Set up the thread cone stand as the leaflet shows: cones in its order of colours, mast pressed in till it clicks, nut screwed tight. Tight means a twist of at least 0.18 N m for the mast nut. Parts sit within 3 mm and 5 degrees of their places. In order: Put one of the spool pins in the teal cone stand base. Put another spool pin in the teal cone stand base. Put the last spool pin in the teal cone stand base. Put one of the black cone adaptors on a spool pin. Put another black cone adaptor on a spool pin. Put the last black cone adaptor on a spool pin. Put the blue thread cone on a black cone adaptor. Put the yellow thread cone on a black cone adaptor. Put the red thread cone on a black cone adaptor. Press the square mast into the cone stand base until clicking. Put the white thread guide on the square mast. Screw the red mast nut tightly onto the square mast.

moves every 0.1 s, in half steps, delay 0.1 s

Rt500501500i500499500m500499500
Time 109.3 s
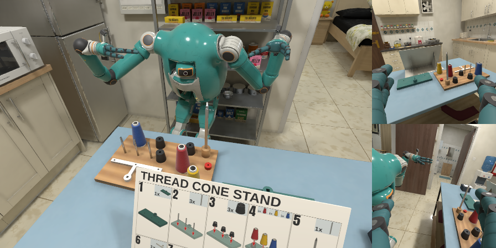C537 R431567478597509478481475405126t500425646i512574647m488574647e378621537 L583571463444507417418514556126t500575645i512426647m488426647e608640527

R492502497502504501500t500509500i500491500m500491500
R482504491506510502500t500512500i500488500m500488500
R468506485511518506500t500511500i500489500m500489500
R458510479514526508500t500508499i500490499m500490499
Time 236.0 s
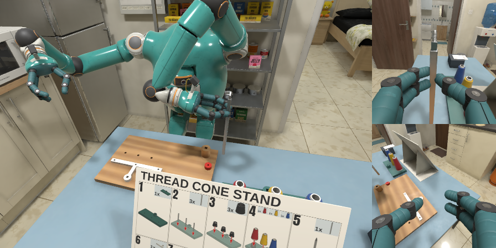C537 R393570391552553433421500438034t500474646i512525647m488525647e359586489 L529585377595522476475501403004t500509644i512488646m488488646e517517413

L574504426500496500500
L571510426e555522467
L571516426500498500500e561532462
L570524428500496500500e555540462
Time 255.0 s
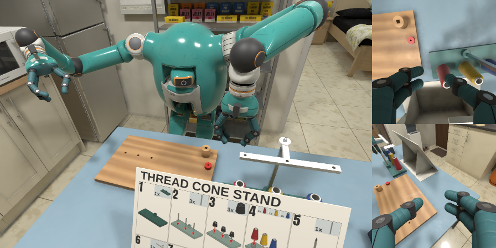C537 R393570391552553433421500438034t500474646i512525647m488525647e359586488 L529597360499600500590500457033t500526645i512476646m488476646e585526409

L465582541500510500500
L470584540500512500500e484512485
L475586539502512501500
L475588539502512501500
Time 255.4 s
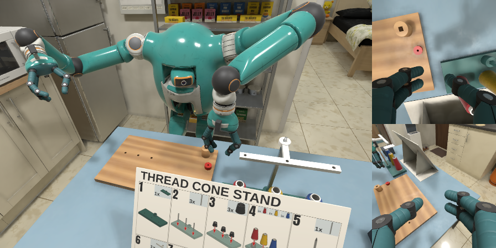C537 R393570391552553433421500438034t500474646i512525647m488525647e359586488 L522615369500600500586500449033t500526645i512476646m488476646e582530406

L476588537500512500500
L475580534500512500500
L479562527502510501500
L484544518502506501500
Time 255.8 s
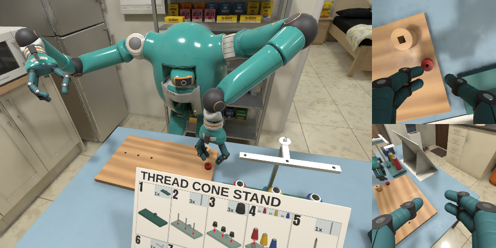C537 R393570391552553433421500439034t500474646i512525647m488525647e359586488 L516634377500600501581501441033t500526645i512476646m488476646e575537400

L491524511
hold
hold
hold
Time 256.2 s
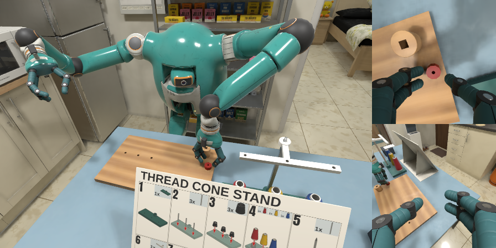C537 R393570391552553433421500438034t500474646i512525647m488525647e359586488 L515637378500600501580501441033t500526645i512476646m488476646e574538399

L500512500497500500500
L499524502496500499500e491502495
L500528503e485506493
L500522500
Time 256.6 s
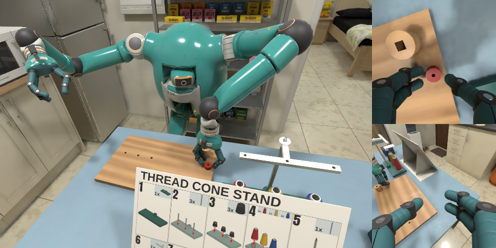C537 R393570391552553433421500438034t500474646i512525647m488525647e359586488 L515641378500600500580500440033t500526645i512476646m488476646e572539398

L500514500
hold
hold
Lt500497500i500503500m500504500
L500500500t500496500i500504500m500505500
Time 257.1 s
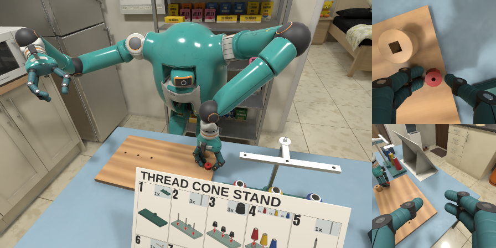C537 R393570391552553433421500438034t500474646i512525647m488525647e359586488 L515643379500600500580500441033t500526645i512476646m488476646e571540397

hold
Lt500496500i500504500m500505500
Lt500496500i500504500m500505500
Li500504500m500505500
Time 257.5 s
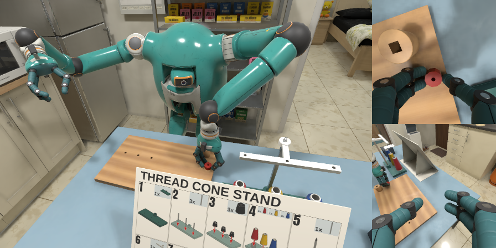C537 R393570391552553433421500438034t500474646i512525647m488525647e359586488 L515643379500600500580500441023t500521645i512480646m488481647e571540397

Lt500501500i500504500m500501500
Lt500499500i500501500m500501500
Lt500495498i500502499m500504498
Lt500491497i500504498m500506497
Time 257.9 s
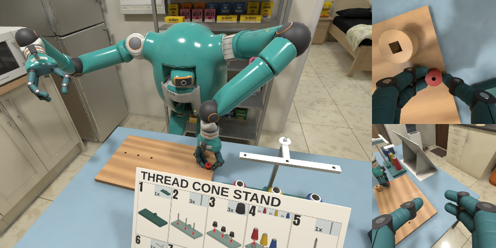C537 R393570391552553433421500438034t500474646i512525647m488525647e359586488 L515643379500600500580500441021t500521645i512482646m488483647e571540397

Lt500491497m500506498
Li500505499
hold
Li500506498
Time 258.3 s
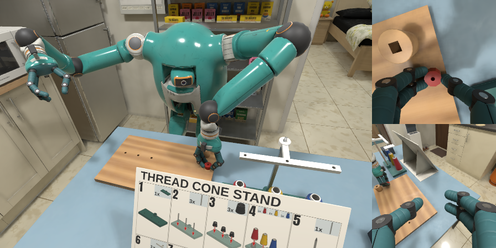C537 R393570391552553433421500438034t500474646i512525647m488525647e359586488 L515643379500600500580500441019t500518645i512482646m488483646e571540397

Lm500506498
R504500498 L501498498
R525502491 L503480492500496500500
R549504483 L508456483500492500500
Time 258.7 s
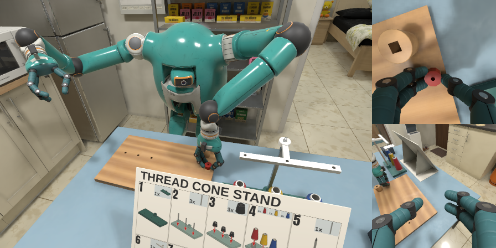C537 R394570391552553433421500439034t500474646i512525647m488525647e359586488 L515643378500600500581500441019t500519645i512482646m488483646e572540397

R568504475 L517434475500486500500
R579504471 L523422467500482500500
R583504469 L527414463500480500500
R582506471 L528414461501480498500
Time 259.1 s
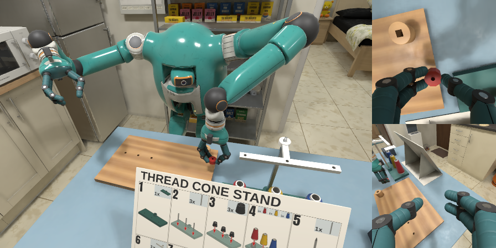C537 R412571384552553433421500438034t500474646i512525647m488525647e362586479 L519625371500600499588500452019t500519645i512482646m488483646e579533403

R582506471 L530414462501480498500e520472523
R583506469 L531414464500478500500e515472522
R583506469 L535414462500478500500
R583504469 L537418460501480498500
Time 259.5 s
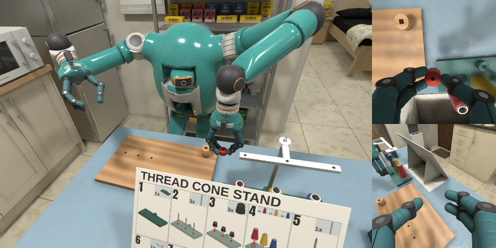C537 R430572377552553433421500438034t500474646i512525647m488525647e368587467 L526606363500600500594500467018t500519645i512482646m488483646e583528408

R583506469 L540420460501480498500
R582506471 L541420458500480500500
R582504471 L546424458500478500500
R582504471 L551428459501478498500
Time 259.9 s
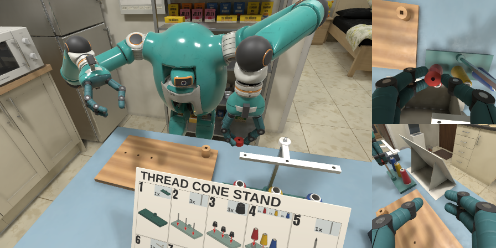C537 R448574371552553433421500438034t500474646i512525647m488525647e377586454 L536589354500600500598500482018t500519645i512482646m488483646e585525410

R583506469 L558436456501480498500
R583506469 L563444453498480499500
R583506469 L570462456498480499500e494496498
R582506471 L574480462500482497500
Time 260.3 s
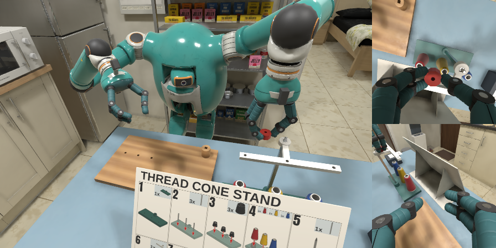C537 R466575364552553434421500438034t500474646i512525647m488525647e389586443 L549577344500600501600500497018t500519645i512482646m488483646e584524410

R582506471 L562500470501484498500
R583504469 L546512480500488500500
R583504469 L525512491
R582504471e565486467
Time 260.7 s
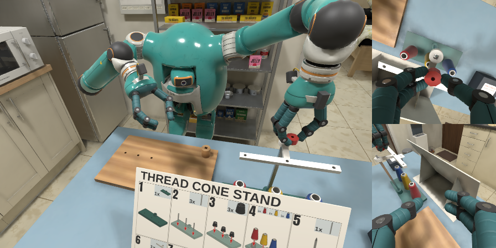C537 R485576357552554434421500438034t500474646i512525647m488525647e403584434 L560578340500600501600500506019t500519645i512482646m488483646e585527409

R584506472497502500500e565484470 L500500500498500499500
R582506471
R582506471
R582504471
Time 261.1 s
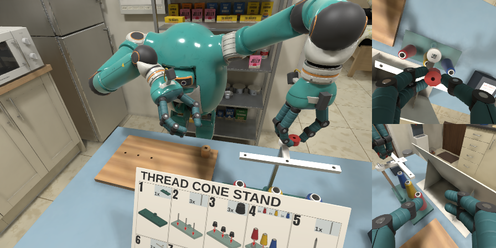C537 R503578351552553433421500439034t500474646i512525647m488525647e418581428 L560578339500600500600500506019t500519645i512482646m488483646e585527409

R584504472
R581504472
R574504474
R561506477e559478496
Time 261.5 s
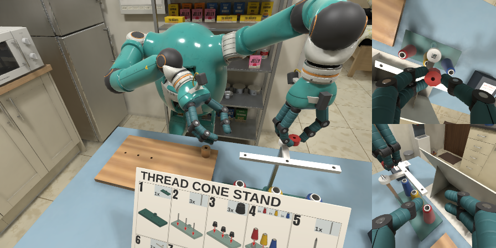C537 R518578345552553433421500439034t500474646i512525647m488525647e431578425 L560578339500600500600500506019t500519645i512482646m488483646e585527409

R541510481
R522518485
R513524487
R510522487
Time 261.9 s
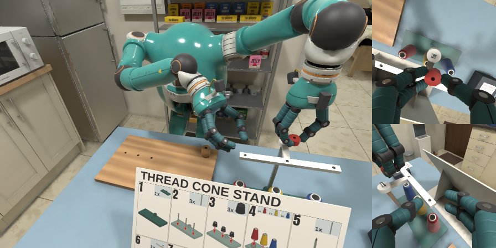C537 R527581341552553433421500439034t500474646i512525647m488525647e442575425 L560578340500600500600500506019t500519645i512482646m488483646e585527409

R505514491
R502504497
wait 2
L500500503
L499502507
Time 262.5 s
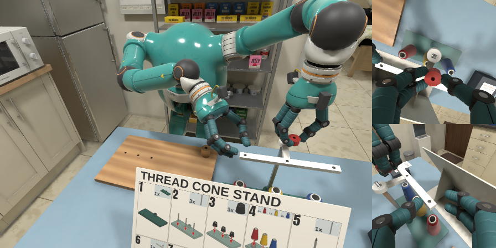C537 R528584340552553433421500439034t500474646i512525647m488525647e444576425 L560578340500600500600500506019t500519645i512482646m488483646e585527409

L500502510
L498502512
L498504512
L500504510
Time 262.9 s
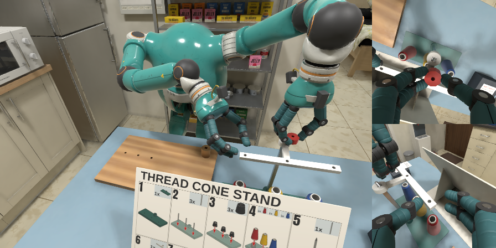C537 R528584340552553433421500439034t500474646i512525647m488525647e444576425 L559578342500600500600500506019t500519645i512482646m488483646e587526411

L501502511
L501502511
L498502512
L500504510501500498500
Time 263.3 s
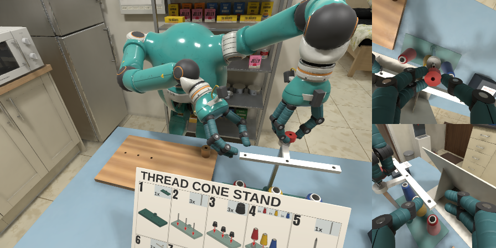C537 R528584340552553433421500439034t500474646i512525647m488525647e444576425 L559579344500600500600500506018t500519645i512482646m488483646e589526412

L500506510
L500506510
L501506508
L499508504
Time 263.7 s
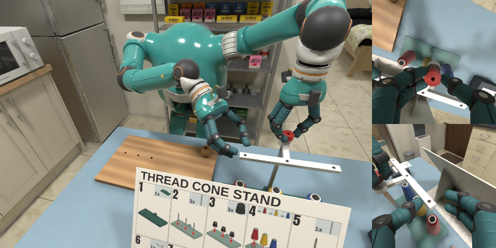C537 R528584340552553433421500439034t500474646i512525647m488525647e444576425 L559580346501600501600499506018t500519645i512482646m488483646e591526413

L499512502
L500512500
L501510498
hold
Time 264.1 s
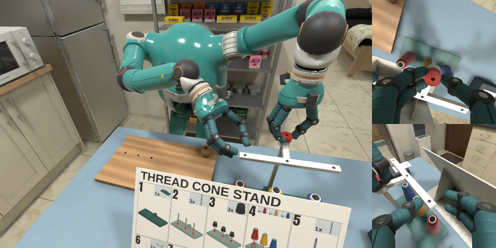C537 R528584340552553433421500439034t500474646i512525647m488525647e444576425 L559582347501600501600499506018t500519645i512483646m488484646e591527413

L500500500
hold
hold
hold
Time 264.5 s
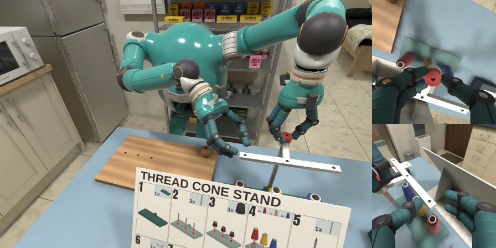C537 R528584340552553433421500439034t500474646i512525647m488525647e444576425 L559582347501600501600499506018t500519645i512483646m488484646e591527413

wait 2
R500510500 L500500497500546500500
R500520500 L500500497500592500500
R500520500 L498500499502610501500
R500512497 L498500499502610501500
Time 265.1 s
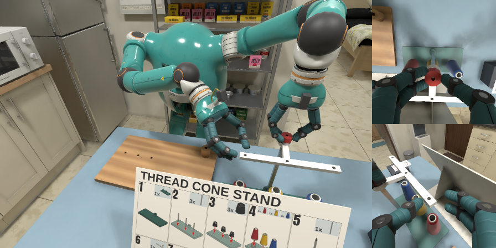C537 R528586340551553433421500439034t500474646i512525647m488525647e443578425 L559582347501600500593499463019t500519645i512482646m488484646e592528413

R498508493 L497502498501610498500e498502499
R497504490 L497502498501612498500
L497500500502612501500
L497500500502610501500
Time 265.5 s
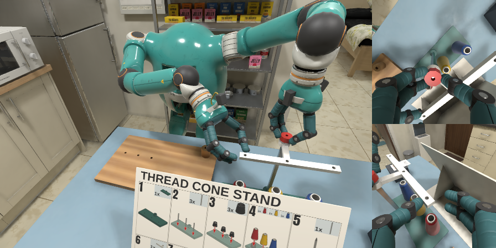C537 R527588338552553433421500439034t500474646i512525647m488525647e444578426 L559582347501600501525500403019t500519645i512482646m488484646e592530412

L497502500502612501500
L497500500502612501500e502502501
L497500500500610500500
L497502500500610500500
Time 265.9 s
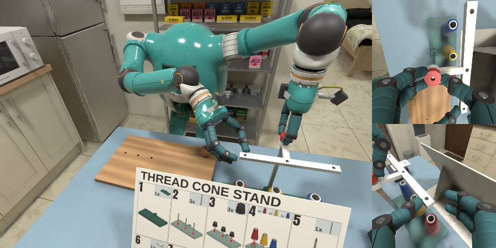C537 R527588338552553433421500439034t500474646i512525647m488525647e444578426 L559582347501600501454501411019t500519645i512482646m488484646e593531412

L499502502503610500500
L499502502503610500500
R498500499 L499502502502612501500e503504500
L500502503502612501500
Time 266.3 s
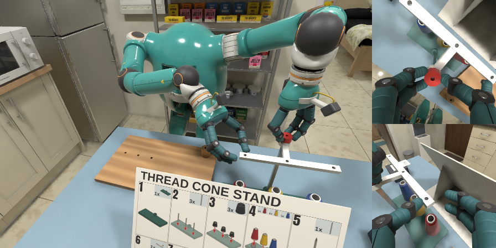C537 R527588338551553433421500439034t500474646i512525647m488525647e444578426 L558582347501600501403501474018t500518645i512482646m488483646e593533411

L500500503502610501500
L502502501502610501500
L500502500502610501500e503502502
L502500501500612500500
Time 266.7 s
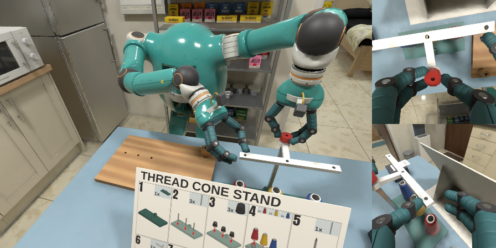C537 R527588338551553433421500439034t500474646i512525647m488525647e444578426 L559582347501600501416500554018t500518645i512482646m488483646e595534411

L500502500500612500500
L501502498503610500500
L501500498503610500500
L501502498502604501500t500495499i500505499m500504499e500500500
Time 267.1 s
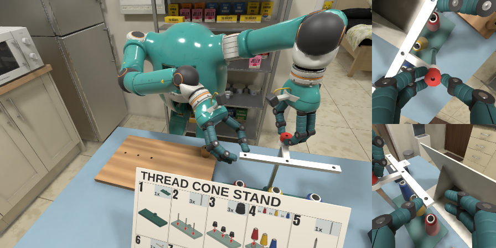C537 R527588338551553433421500439034t500474646i512525647m488525647e444578426 L559582347501600501483499599018t500518645i512482646m488483646e595535411

L500502500500564500500t500498500i500502500m500501500
Lt500501500i500499500m500499500
Lt500502500i500498500m500498500
L500502500502490501500t500503500i500497500m500497500
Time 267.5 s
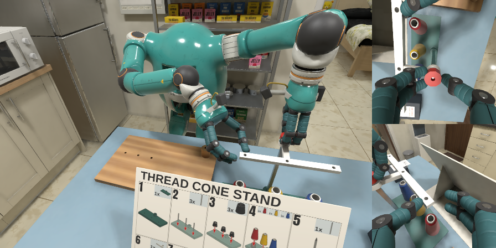C537 R527588338552553433421500439034t500474646i512525647m488525647e444578426 L559582347501600500522500598021t500520645i512481646m488482646e595535411

L500500500500454500500i500497500
L499500502498414499500i500498500m500498500
L497500500498396499500m500497500
L498500499499392502500t500501500i500499500
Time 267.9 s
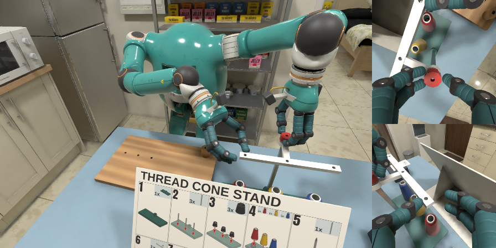C537 R527588338552553433421500439034t500474646i512525647m488525647e444578426 L559583348501600500479500598026t500522645i512479646m488480647e595535411

L498498499499392502500e498490503
L500498500498394499500t500501500
L498498499498394499500t500501500i500499500
L498502499498392499500
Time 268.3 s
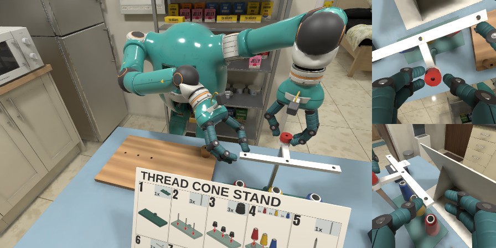C537 R527587338551553432421500439034t500474646i512525647m488525647e444578426 L559582347501600501415501552028t500523645i512478646m488478647e594534412

L500502497498392499500e496492502
L498500499498392499500
L498498499497392500500
L501500498497392500500
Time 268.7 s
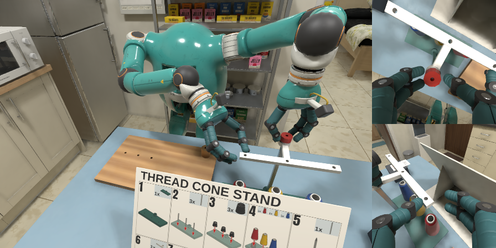C537 R527588338552553433421500439034t500474646i512525647m488525647e444578426 L558582347501600500407501464029t500524645i512477646m488478647e594533412

L501500498500394500500e496492502
L501500498500394500500
L501500498498392499500
L501500498498392499500
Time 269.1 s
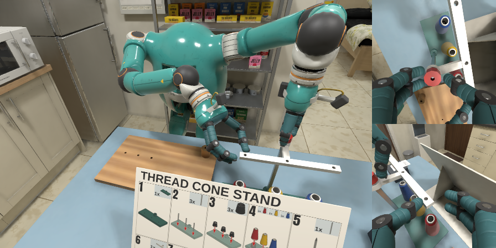C537 R527588338552553432421500439034t500474646i512525647m488525647e444578426 L559582347501600501452501412029t500524645i512477646m488478647e593532412

L501500498497392500500e496490502
L502500501497392500500
L502498501498394499500
L500498500500394500500
